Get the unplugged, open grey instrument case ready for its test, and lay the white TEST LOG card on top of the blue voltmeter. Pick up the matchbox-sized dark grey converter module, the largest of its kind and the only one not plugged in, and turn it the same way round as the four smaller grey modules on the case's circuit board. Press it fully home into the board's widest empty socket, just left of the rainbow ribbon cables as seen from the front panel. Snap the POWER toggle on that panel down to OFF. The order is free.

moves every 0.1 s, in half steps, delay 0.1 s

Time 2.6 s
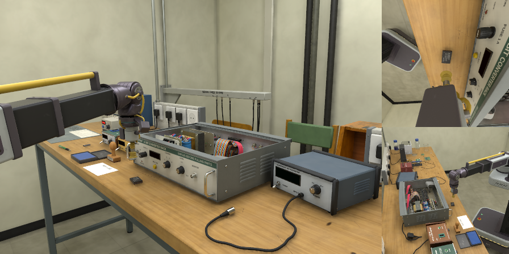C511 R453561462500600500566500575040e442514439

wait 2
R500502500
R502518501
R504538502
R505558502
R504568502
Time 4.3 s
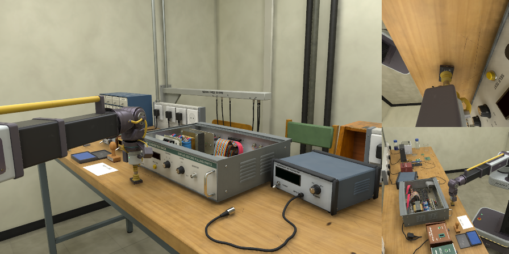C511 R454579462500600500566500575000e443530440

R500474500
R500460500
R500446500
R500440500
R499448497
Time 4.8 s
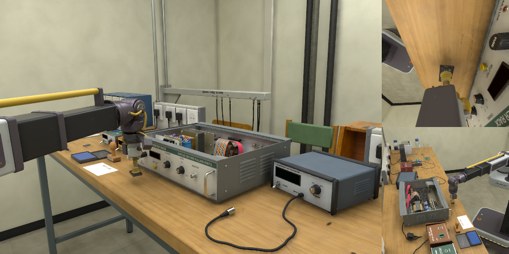C511 R454571462500600500566500575000e443524440

R500464500
R500482500
hold
hold
R502478501500508500500
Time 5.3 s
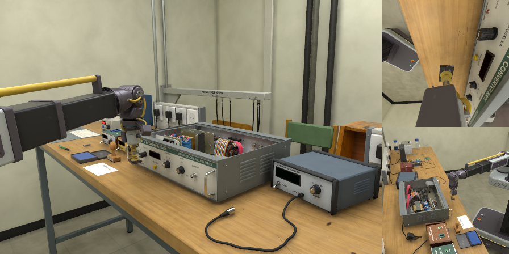C511 R454563462500600500566500575000e443517440

R504456502500518500500
R511440505500528500500
R520436509500536500500
R534442517500538500500
R545454522500538500500
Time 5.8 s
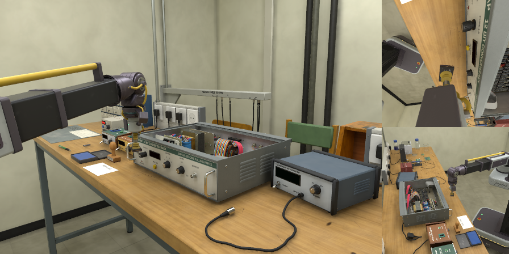C511 R456552463500600500579500562000e445507441

R559470530500540500500
R568482535500540500500
R577492539500538500500
R584498542500538500500
R585502544500538500500
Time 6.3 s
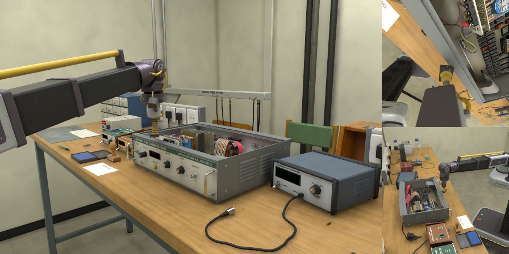C511 R471545471500600500595500531000e460500449

R585502544501538498500
R583502544501538498500
R586502543500538500500
R588502543500538500500
R584502542500538500500
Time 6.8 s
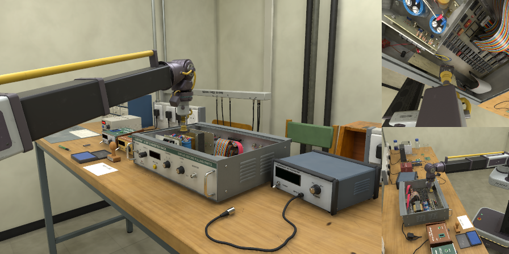C511 R494545483500600500600500497000e481501462

R575510538500540500500
R566522534500538500500
R552538525501538498500
R538552519501538498500
R519554511500532500500
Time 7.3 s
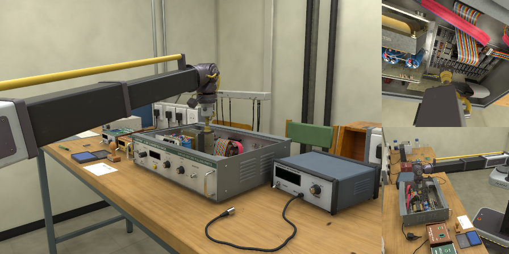C511 R512550492500600500593500463000e498504472

R509546504500522500500
R502528501500512500500
hold
hold
hold
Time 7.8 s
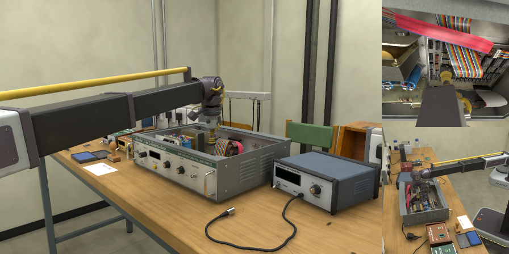C511 R515559493500600500585500447000e501513473

R503520499
R503542499500498500500
R503554499
R501550498
R501540498
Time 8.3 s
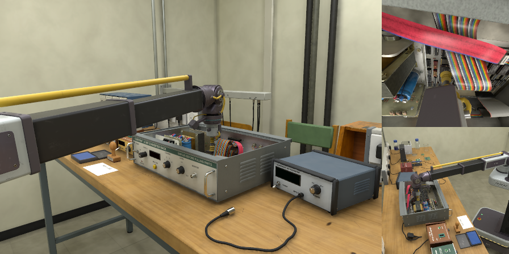C511 R516567493500600500585500448000e501519473

R500532500
R500528500
R500528500
R500536500
R500540500
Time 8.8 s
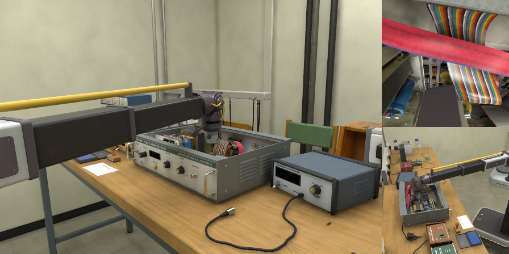C511 R516573493501600500585499448000e501525473

R501534498
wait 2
R500520500
R500510500
R500502500
R500494500
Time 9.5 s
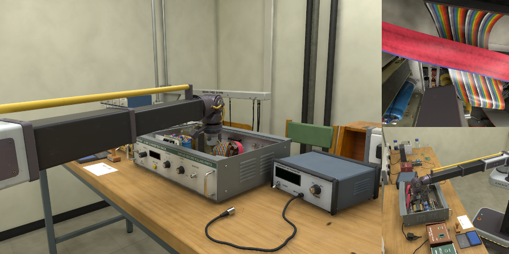C511 R516574493501600500585499448000e501526473

hold
R501494498
hold
hold
R501496498502500501530
R500498500
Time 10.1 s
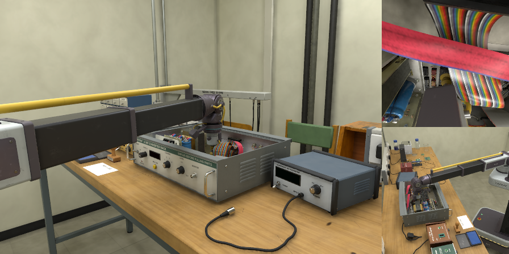C511 R516574493500600499585499448000e501526473

hold
hold
R501504498
R501498498
R501480498
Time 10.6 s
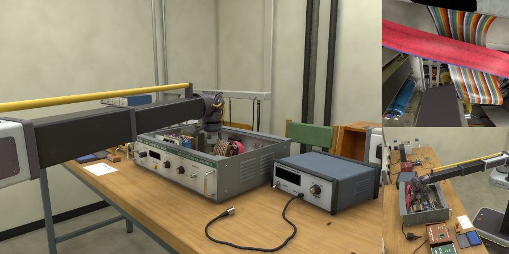C511 R516573493500600500585500448040e501525473

R500460500
R498430499
R496408500500498500500
R478398499501494498500
R457410498502486496500
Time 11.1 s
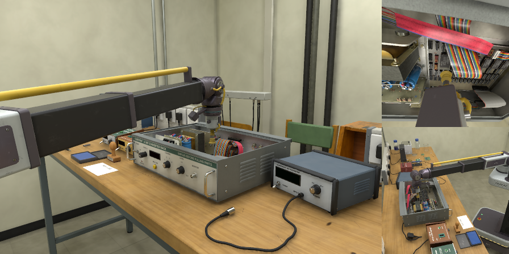C511 R515557493500600500586500449040e501513473

R426438498504478495500
R404466499506470492500
R393490499507466490500
R389498499505466489500
R392500498505466489500
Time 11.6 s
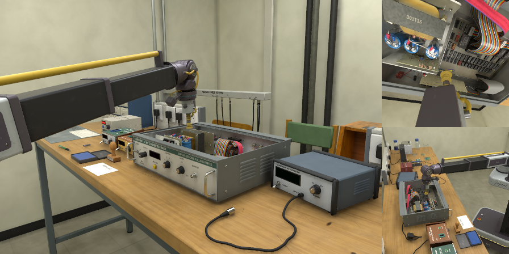C511 R496545493506600504594496467040e481501470

R389500499503466488500
R392500498503466488500
R392500498502468490500
R392500498503468488500
R391502500503466488500
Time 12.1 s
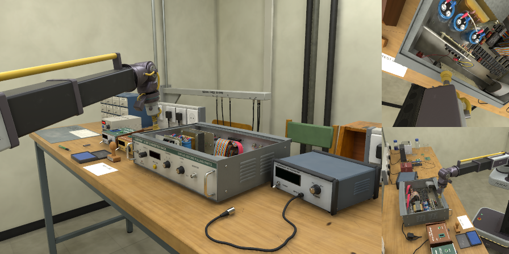C511 R465545493514598511599486499040e451502465

R399514501501468487500
R412532505500472489500
R448558510501482494500
R485574513501492498500
R505574513
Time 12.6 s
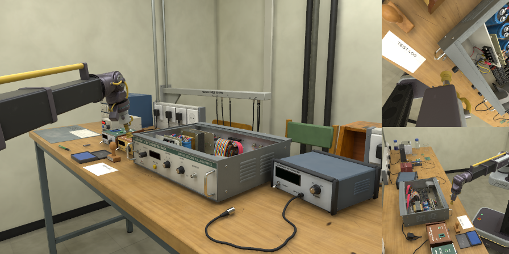C511 R444554494520597516595477521040e428508462

R505562509500500500500
R503548503
R502542501
R501536498
R499532497
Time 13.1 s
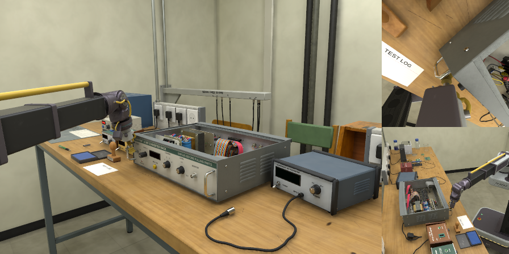C511 R445568495520597516595477521040e428521464

R500522500
R501512503
hold
hold
R501476503
R498450499
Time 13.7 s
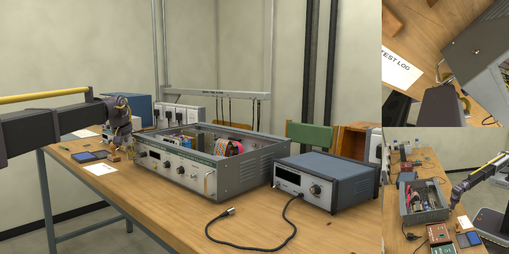C511 R445571495520597516595477521040e428525463

R486438487497500503500
R467444476495500506500
R437468483490500513500
R413494499486500518500
R402510520483500519500
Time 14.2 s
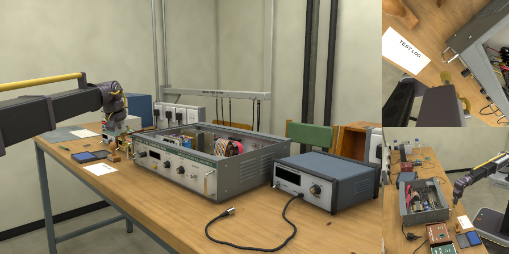C511 R441560493517598514596480522040e424514462

R403514531485500519500
R421512530488500517500
R445510521491500511500
R471506511495500506500
hold
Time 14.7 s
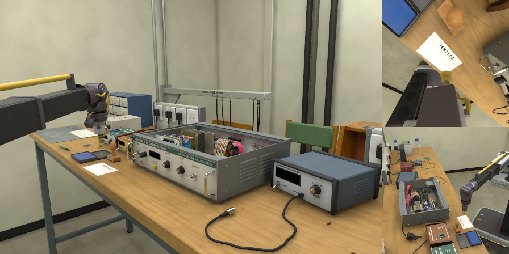C511 R418562498502600502597498523040e412516473

hold
hold
hold
R499520497
R499542497
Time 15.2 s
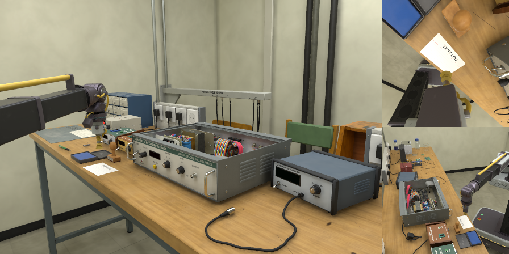C511 R416563499500600500597500523040e411516474

R497564497
R497572497
R497562497
R499544497
R501530498
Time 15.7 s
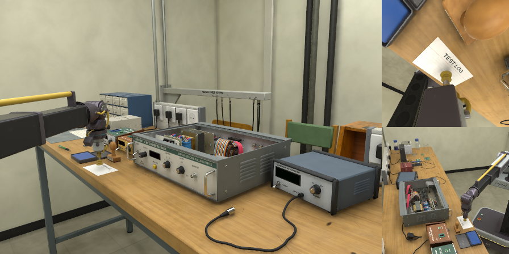C511 R415578498500600500597500523040e411529473

R500522500
R500512500
hold
hold
R500500500500500500460
hold
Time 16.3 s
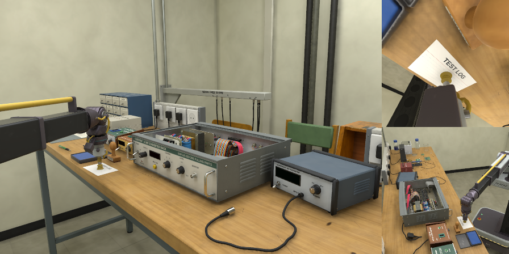C511 R415582498500600500597500523040e411533473

hold
hold
hold
hold
hold
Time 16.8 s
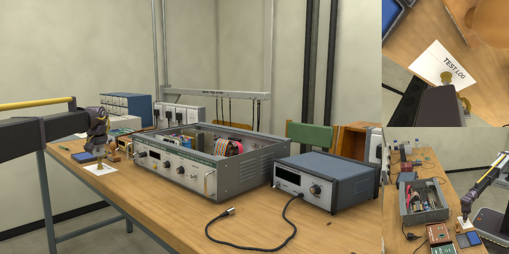C511 R415582498500600500597500523000e411533473

hold
hold
hold
R500498500
R500492500
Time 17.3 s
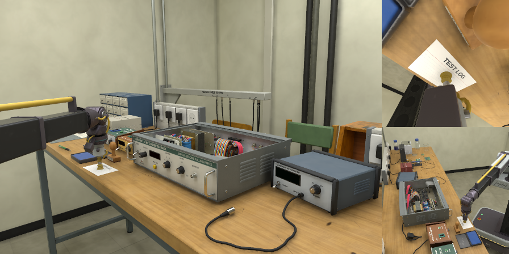C511 R415582498500600500597500523000e411533473

R500478500
R500464500
R500452500
R500442500
R501444498
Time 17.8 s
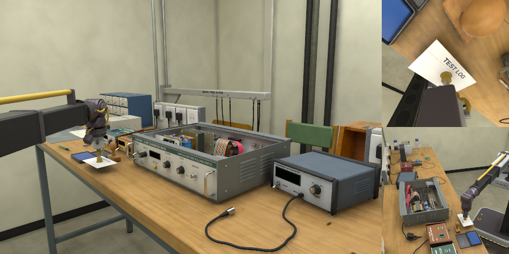C511 R415574498500600500597500523000e411527473

R501456498
R500474500
hold
R500496500
hold
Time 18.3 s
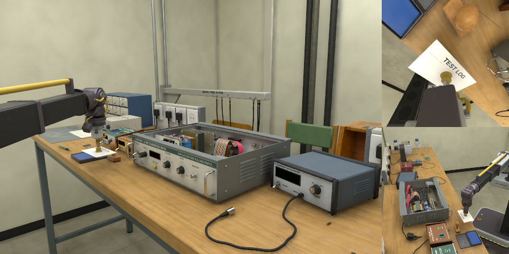C511 R415566498500600500597500523000e411519473

hold
R515498485
R535494465500502500500
R556486442
R571484429500504500500
R581484422
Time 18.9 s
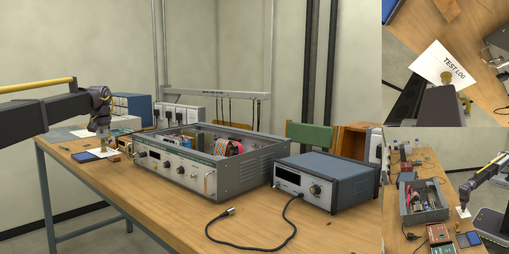C511 R424564490500600500597500522000e416518467

R584484419500504500500
R582482418500504500500
R582480418
R581482420498504499500
R581482420498504499500
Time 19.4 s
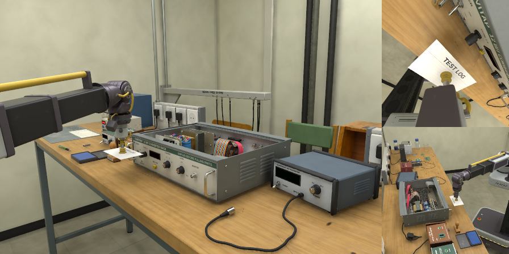C511 R445559469500600500598500519000e434514447

R584484419501504498500
R584482419501504498500
R582482418500504500500
R581482420498504499500
R581482420498504499500
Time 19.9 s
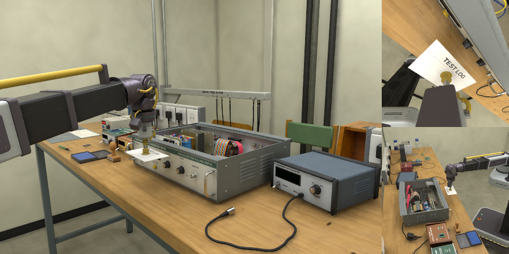C511 R467555448500600500599500516000e452510428

R583482421498504499500
R583484421500504500500
R583484421500504500500
R587482427500504500500
R593482434500504500500
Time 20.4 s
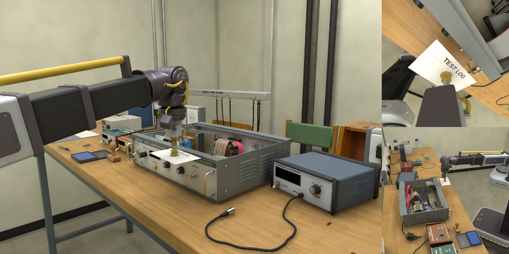C511 R486551429500600500599500512000e470506410

R600486444498504499500
R604488452499504497500
R611490466501504498500
R615490479500504500500
R617492493500506500500
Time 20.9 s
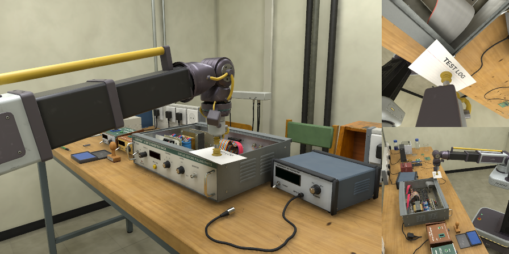C511 R512547415500600500600500509000e493503399

R614496505
R613498517498504499500
R613500526498504499500
R611500536500504500500
R609500540501504498500
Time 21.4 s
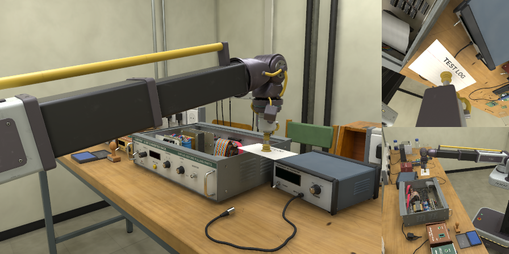C511 R545546418500600500600500504000e522502403

R608500542501504498500
R608500542500504500500
R607504541500504500500
R601510538500504500500
R585528531
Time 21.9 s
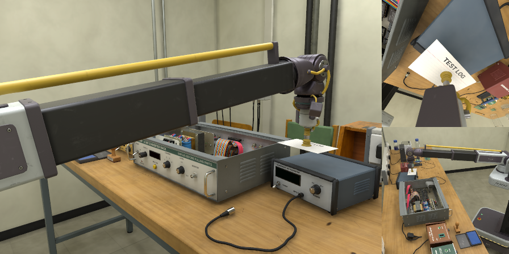C511 R573547429500600500600500501000e550502414

R566546523501502498500
R536556514
R513554506
R500542500500500500500
R498528499
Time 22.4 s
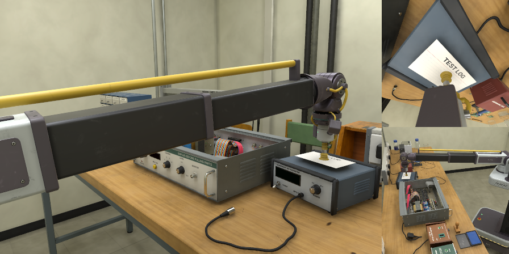C511 R584559433500600500600500500000e563511420

hold
hold
R500504500499500502530
hold
hold
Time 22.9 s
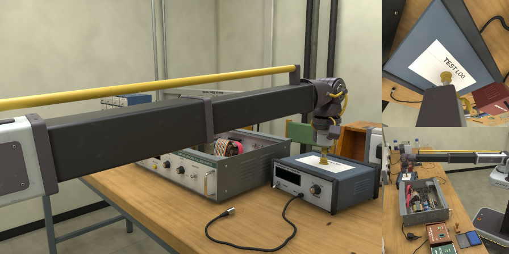C511 R584561433500600500600500500000e563514420

hold
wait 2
R500498500
R500480500
R498458499
R493430497
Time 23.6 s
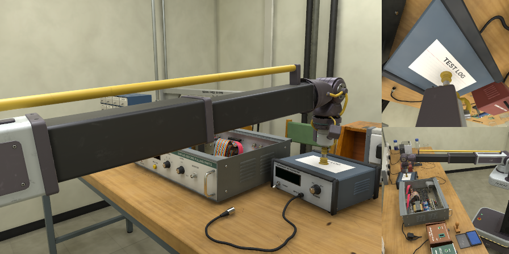C511 R584561433500600500600500500040e564513420

R483412490
R465412480
R452422470
R454444471
R468464479
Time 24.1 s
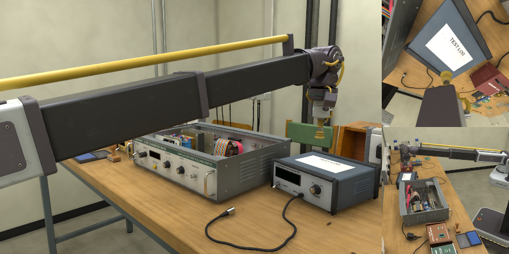C511 R578540429500600500600500500040e557496416

R484484491
R495494498
hold
hold
hold
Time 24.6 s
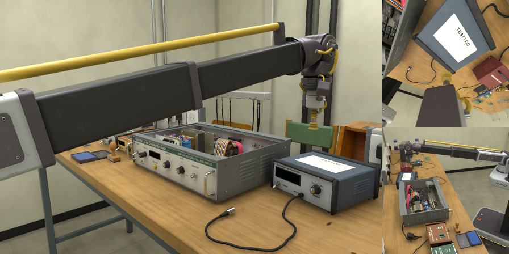C511 R574535427500600500600500500040e553491413

hold
hold
hold
hold
hold
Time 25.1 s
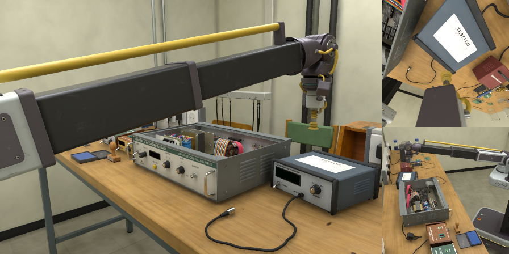C511 R574535427500600500600500500040e553491413

done
